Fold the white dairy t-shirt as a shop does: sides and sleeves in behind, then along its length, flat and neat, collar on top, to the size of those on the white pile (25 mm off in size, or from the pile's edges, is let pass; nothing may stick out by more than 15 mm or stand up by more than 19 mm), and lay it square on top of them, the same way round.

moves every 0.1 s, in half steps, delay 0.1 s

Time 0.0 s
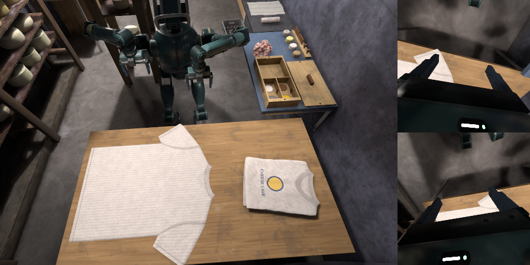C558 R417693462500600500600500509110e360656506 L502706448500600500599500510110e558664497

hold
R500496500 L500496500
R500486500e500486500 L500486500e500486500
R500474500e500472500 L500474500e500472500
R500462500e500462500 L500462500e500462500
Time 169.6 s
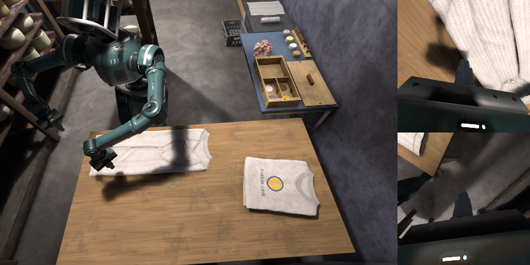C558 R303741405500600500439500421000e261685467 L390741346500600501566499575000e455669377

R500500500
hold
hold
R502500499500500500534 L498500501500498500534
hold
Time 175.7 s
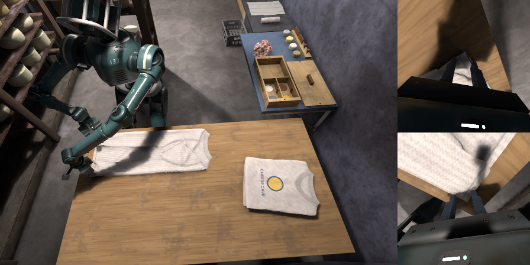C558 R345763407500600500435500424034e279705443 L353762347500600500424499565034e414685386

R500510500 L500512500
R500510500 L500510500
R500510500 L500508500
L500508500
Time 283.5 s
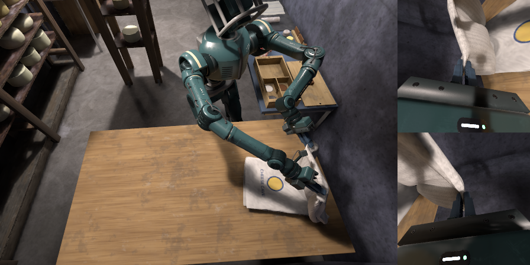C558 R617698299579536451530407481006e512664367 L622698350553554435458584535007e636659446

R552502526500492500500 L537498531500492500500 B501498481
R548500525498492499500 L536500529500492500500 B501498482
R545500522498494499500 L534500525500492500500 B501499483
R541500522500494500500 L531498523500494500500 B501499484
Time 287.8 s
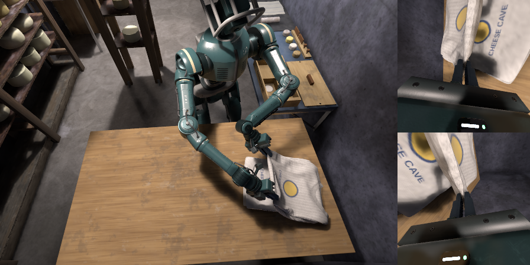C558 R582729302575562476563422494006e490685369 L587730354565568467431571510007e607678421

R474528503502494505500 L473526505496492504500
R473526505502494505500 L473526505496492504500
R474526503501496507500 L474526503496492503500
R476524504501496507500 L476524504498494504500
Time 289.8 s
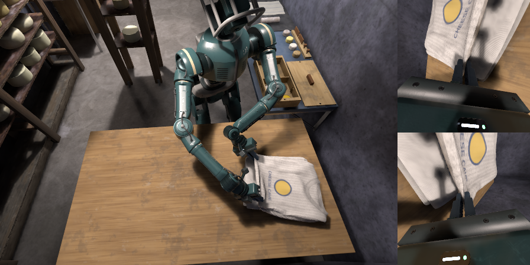C558 R569744304571569483569428497006e484690370 L575744356565569468427568497007e595688421

R479524501 L479524503496496503500
R481524502501498503500 L480522504496496503500
R483522503501496503500 L482522504
R486520502 L485520504497498501500
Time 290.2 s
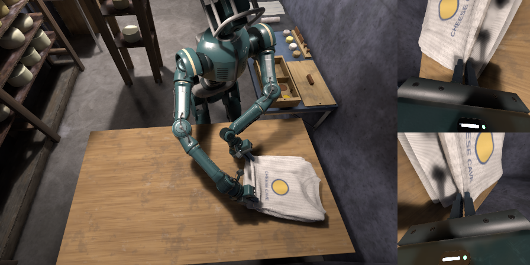C558 R565749304571569485570428499006e482693371 L570749356565569468426567493007e590691421

R487516500 L487514503497498501500
L490508502
hold
hold
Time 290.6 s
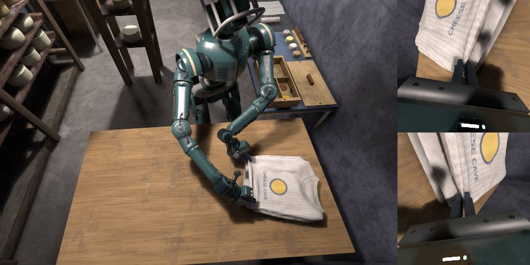C558 R563751305571569485570428499006e481694371 L568751356565568468426567491007e587693422

hold
hold
hold
L500502500
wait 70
Re496498498 Le504506500
Re493502496 L500500500e508510497
R498498499e491508496 Le509512496
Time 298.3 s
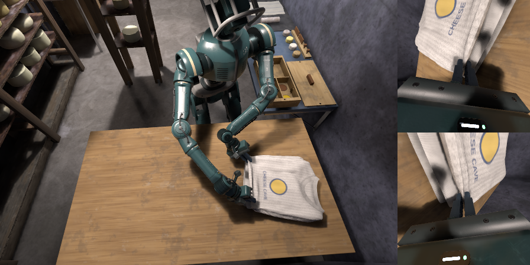C558 R563751305571569485570428499006e481694371 L568751356565568468426567492007e587693422

Re491510496 Le509512496
R500498500e491512496 Le511514496
Re491516496 Le511516496
Re491518496 Le511518496
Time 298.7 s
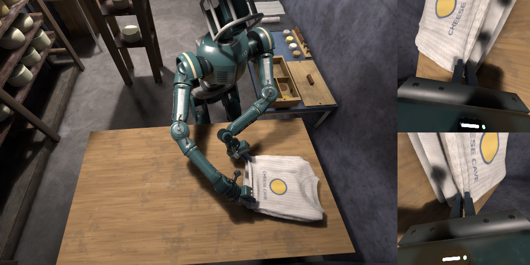C558 R563751305571569485570428499006e479697370 L568751356565569468426567492007e588696421

Re491518496 Le511518496
Re491518496 Le509518496
Re491518496 Le509518496
Re493520496 Le509520496
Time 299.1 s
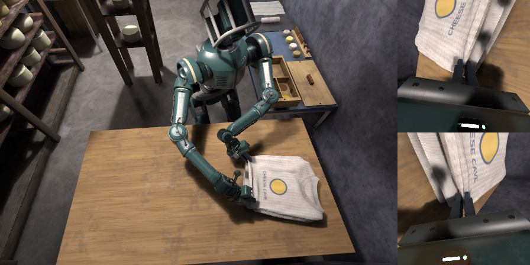C558 R563751305571569485570428499006e477701369 L568751356565569468426567492007e590700420

Re493522496 Le508522497
Re495520497 Le508520497
Re496518498 Le505518498
Re496518498 Le505516498
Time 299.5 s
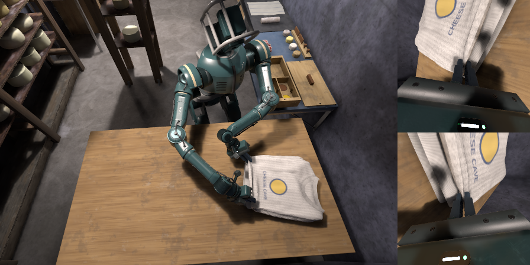C558 R563751305571569485570428499006e475705369 L568751356565569468426567492007e592705419

R500500500e496516498 Le504516500
Re498514499 Le504512500
R500500500e500508500 L502502501e505508498
Re500506500 Le504504497
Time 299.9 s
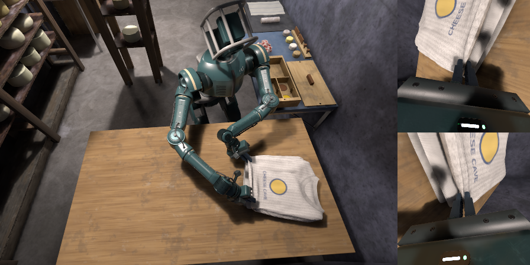C558 R563751305571569485570428499006e474709368 L568751356565569468426566492007e592708419

R498502499
hold
hold
L500502500
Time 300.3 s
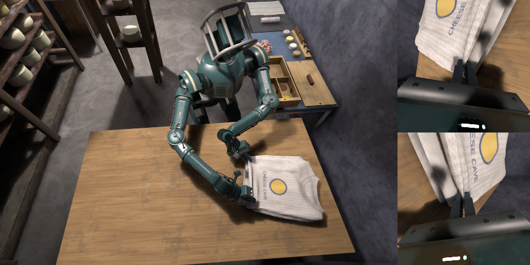C558 R563751305571569485570428499006e474710368 L568751356565569468426566492007e593708419

hold
R500502500
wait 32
R496500500502498501500 L495502502498500504500
R493500501505498498500 L487502503496500507500
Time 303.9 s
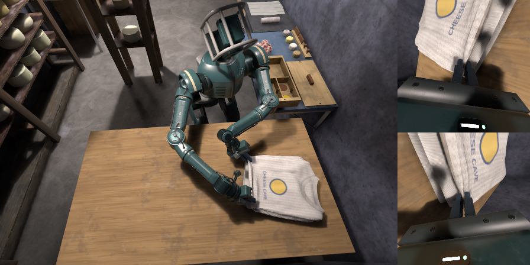C558 R563751305571569485570428499006e474710368 L568751356565569468426566491007e593708419

R491502500506498496500 L486502502496502509500e506492501
R491502500505498498500 L486502502496502507500e503486499
L490502502
R498500499 L496502500500500504500
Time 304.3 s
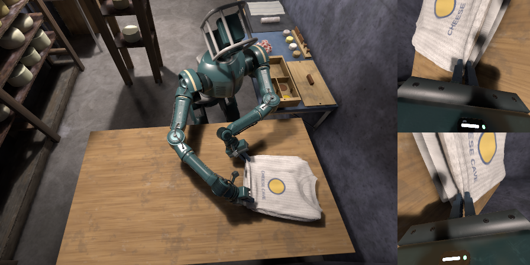C558 R561752305572568489569427497006e474710368 L566751357562570465423563490008e593707419

hold
L497502501
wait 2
R498502499
hold
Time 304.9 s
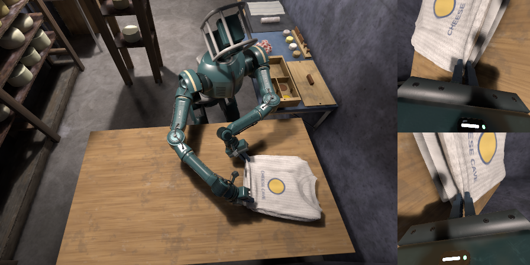C558 R561751305572568489569427497006e474711368 L566751357561571465422562490008e593707419

hold
hold
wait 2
R498502499500500500509 L497502501502500501508
hold
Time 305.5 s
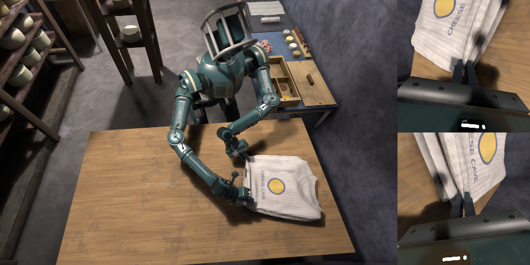C558 R561752305572568489569427497007e474711368 L566751357561571465423562490008e593707419

hold
hold
hold
L500500500499500502500
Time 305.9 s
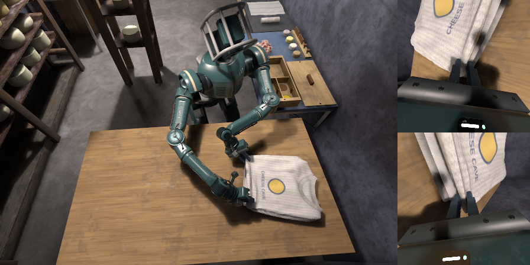C558 R560752305572568489569427497015e474711368 L565751357561571466422562491016e593707418

R502500501500500500507 L500500500499500502506
R500500500 L498500499
R496500500500500500503 L496500500500502504503e503492499
R487502500 L488502501501504507500e503490499
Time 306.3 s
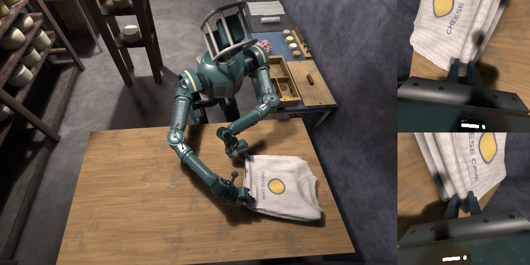C558 R560752305572568489569427497024e474711368 L565752357560572466422561491025e593707419

R481504502 L483502503503502508500
R480508504 L479506501502502510500
R481510502 L481508502502504510500
R484514501 L485510504502504510500
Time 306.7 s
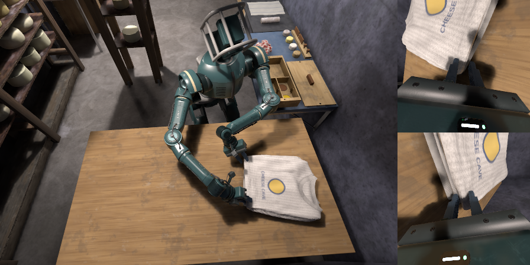C558 R557753306572568489569427497024e470712369 L561753357554576465417556493025e593706418

R484512501 L484510501502504510500
R481508502 L482508500502504510500
R479504503 L480504504502502510500
R476496504 L475498505501504512500
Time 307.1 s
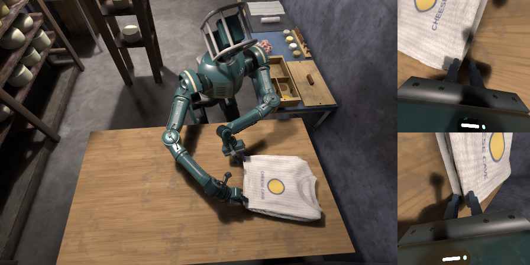C558 R553755306572568489569427497024e467713370 L558754358548580465413550497025e594707419

R472486502 L470490503502506514500
R470464503 L468466502504506520500
R467442504 L470442503505506522500
R474426503e483484503 L476428504504508524500e520458501
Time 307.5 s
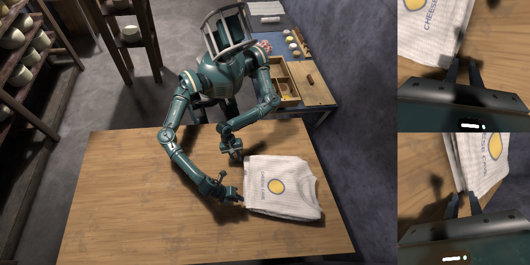C558 R546750306572568489568427497024e462711371 L551749358536587465408538501025e594706419

R483426503e488468501 L485428504503510521500e523452503
R493454501e493466501 L493452501502506514500
R497482501 L498482499
hold
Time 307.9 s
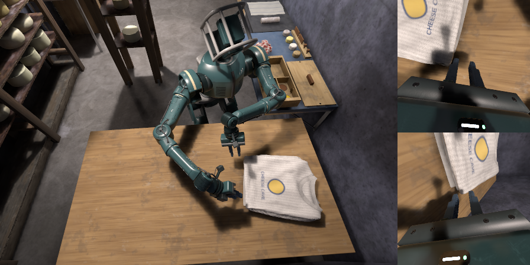C558 R543737307572568489569427497024e459705372 L548737359522591465404526506025e598698419

hold
hold
R501500498
R504496497504506497476 L505500503502500501500
R513488496511518496500 L516498504
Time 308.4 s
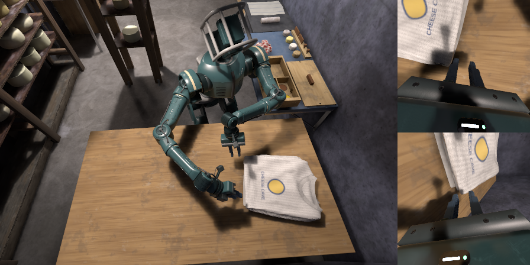C558 R543737307572568489569427497024e459705372 L548737359522591465404526506025e597698419

R519482494518526496500 L527498504504500502500
R522480495521528495500 L530498506504500504500
R521482495519528494500 L534496508504500504500
R521480495519530494500 L538496508507500504500
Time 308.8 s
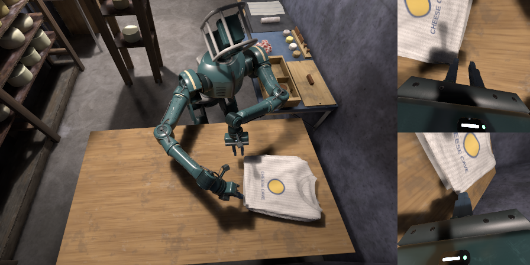C558 R547734306572567485564426477000e460703371 L553737360520592467403524507025e602699420

R521480495519530494500 L543496508507500504500
R520480492519528494500 L545496509507500504500
R521480495521528495500 L547496510507500504500
R519482494521530495500 L548496511507500504500
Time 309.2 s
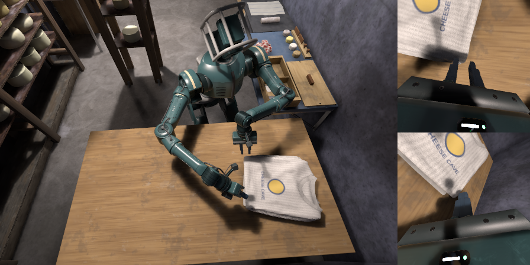C558 R551730304572566478553428454000e462700371 L562736362518594472403521508025e611699422

R521482495519530494500 L552494512509500504500
R521482495519528494500 L555494512509498504500e544492520
R519480494519528494500 L555494512508500506500e542482519
R519480494519528494500 L555494512508500506500e539486520
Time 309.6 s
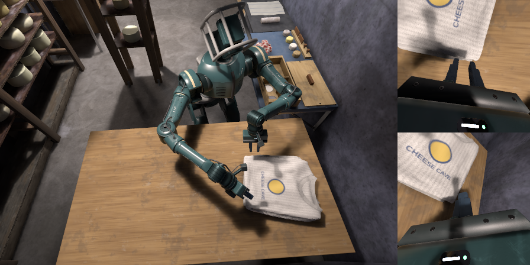C558 R556725303569567473537435433000e465697370 L573734364514596477402517509025e620699425

R519480494519530494500 L557494511509500504500
R519484494521530495500 L557494511509500504500
R521480495520528492500 L556492512509500504500
R518482496519528494500 L556496512509498504500
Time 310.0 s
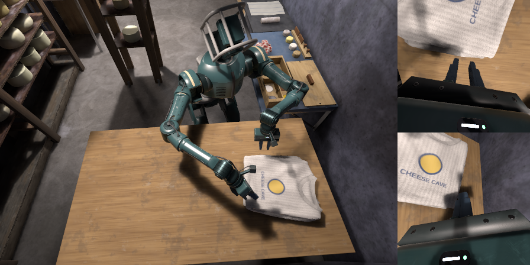C558 R560721302566568468517445418000e470693369 L585733367510598484401512510025e628697430

R519484494519528494500 L555496512508498506500e531488522
R523490494515528492500 L553494511508500506500e530484524
R526494493511526492500 L551494510509500504500e523486521
R526496493509524491500 L548494511507500504500e521496517
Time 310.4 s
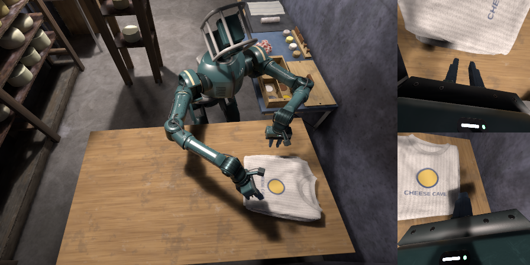C558 R564718300562569463496456410000e475689369 L597732369506599490401507510025e635695435

R524496492509524491500 L547494510507500504500
R526492493510524489500 L543496508507500504500
R524496492510524489500 L538496508507500504500e515484519
R524496492509526491500 L537496507505500503500e513476515
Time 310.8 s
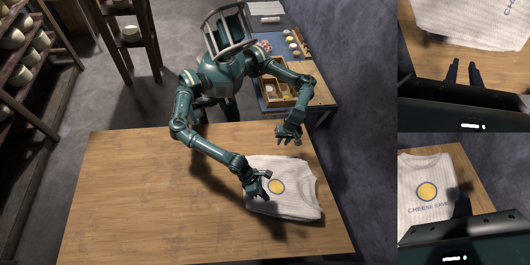C558 R570717299560568457476463410000e480687369 L607731372503600496401503510025e639695438

R523494494511526492500 L532496507504500502500e512492513
R523494494511524492500 L529496505504500502500e509502509
R524496492509524491500 L522498504504500502500e507500508
R526496493509524491500
